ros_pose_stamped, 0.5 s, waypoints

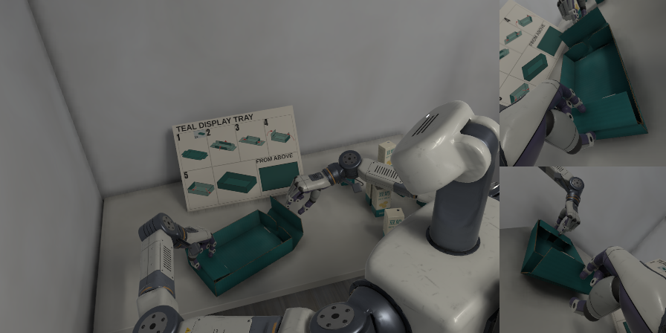R 623 -149 73, 20 54 -82, 28 77 58, 22, tips 15 21 124, 15 72 126, 6 43 75, -10 40 66, -21 39 60. L 640 175 68, 2 -3 -100, -27 96 -4, 21, tips 14 -21 124, 16 -70 124, 6 -44 65, -10 -42 59, -21 -41 53. Base. Camera -223 536 987, 70 -45 -56, -60 -80 -11
right_pose: {position: {x: 0.6232, y: -0.1488, z: 0.0730}, orientation: {x: 0.165, y: 0.938, z: 0.298, w: 0.057}}
right_gripper: {position: 0.0216}
right_thumb: {thumb_x: 0.0148, thumb_y: 0.0211, thumb_z: 0.1240}
right_index: {index_x: 0.0151, index_y: 0.0720, index_z: 0.1256}
right_middle: {middle_x: 0.0061, middle_y: 0.0435, middle_z: 0.0746}
right_ring: {ring_x: -0.0097, ring_y: 0.0400, ring_z: 0.0665}
right_little: {little_x: -0.0214, little_y: 0.0391, little_z: 0.0600}
left_pose: {position: {x: 0.6400, y: 0.1748, z: 0.0677}, orientation: {x: -0.138, y: 0.990, z: -0.017, w: 0.009}}
left_gripper: {position: 0.0213}
left_thumb: {thumb_x: 0.0140, thumb_y: -0.0208, thumb_z: 0.1244}
left_index: {index_x: 0.0161, index_y: -0.0700, index_z: 0.1238}
left_middle: {middle_x: 0.0063, middle_y: -0.0441, middle_z: 0.0654}
left_ring: {ring_x: -0.0097, ring_y: -0.0421, ring_z: 0.0585}
left_little: {little_x: -0.0214, little_y: -0.0413, little_z: 0.0526}
base: {forward: 0.0000, left: 0.0000, turn_left: 0.000}

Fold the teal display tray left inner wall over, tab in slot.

right_pose: {position: {x: 0.6281, y: -0.0963, z: 0.0632}, orientation: {x: 0.166, y: 0.939, z: 0.297, w: 0.055}}
right_gripper: {position: 0.0221}
right_thumb: {thumb_x: 0.0146, thumb_y: 0.0208, thumb_z: 0.1240}
right_index: {index_x: 0.0149, index_y: 0.0722, index_z: 0.1256}
right_middle: {middle_x: 0.0060, middle_y: 0.0437, middle_z: 0.0743}
right_ring: {ring_x: -0.0098, ring_y: 0.0400, ring_z: 0.0659}
right_little: {little_x: -0.0206, little_y: 0.0392, little_z: 0.0597}
left_pose: {position: {x: 0.6395, y: 0.1792, z: 0.0439}, orientation: {x: -0.138, y: 0.990, z: 0.000, w: 0.000}}
left_gripper: {position: 0.0066}
left_thumb: {thumb_x: 0.0157, thumb_y: -0.0282, thumb_z: 0.1234}
left_index: {index_x: 0.0157, index_y: -0.0683, index_z: 0.1249}
left_middle: {middle_x: 0.0063, middle_y: -0.0439, middle_z: 0.0658}
left_ring: {ring_x: -0.0097, ring_y: -0.0423, ring_z: 0.0581}
left_little: {little_x: -0.0212, little_y: -0.0414, little_z: 0.0524}
